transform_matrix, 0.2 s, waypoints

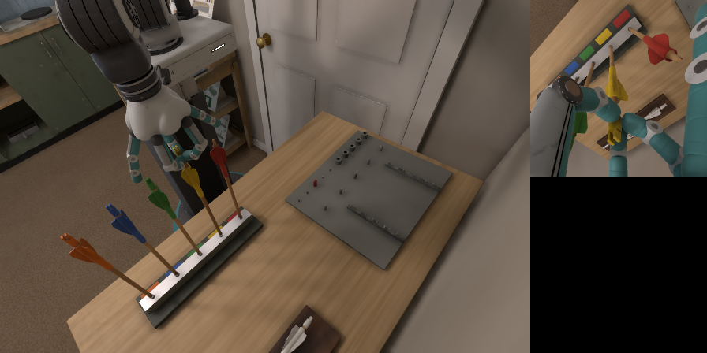R 497 -230 363, 4 5 -100, 99 -11 3, 7, tips 0 -11 131, 99 -32 140, 6 9 132, -8 10 131, -89 -29 145. Base. Camera 889 -357 718, -50 41 -76, 72 68 -11
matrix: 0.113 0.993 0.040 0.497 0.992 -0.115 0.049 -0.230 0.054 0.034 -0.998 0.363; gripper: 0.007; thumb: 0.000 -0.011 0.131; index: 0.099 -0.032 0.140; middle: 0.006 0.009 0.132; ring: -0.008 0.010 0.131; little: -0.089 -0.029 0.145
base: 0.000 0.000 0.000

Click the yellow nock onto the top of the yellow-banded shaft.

matrix: 0.113 0.993 0.030 0.497 0.992 -0.115 0.050 -0.230 0.053 0.024 -0.998 0.364; gripper: 0.000; thumb: 0.000 -0.007 0.129; index: 0.100 -0.032 0.140; middle: 0.005 0.007 0.131; ring: -0.004 0.003 0.126
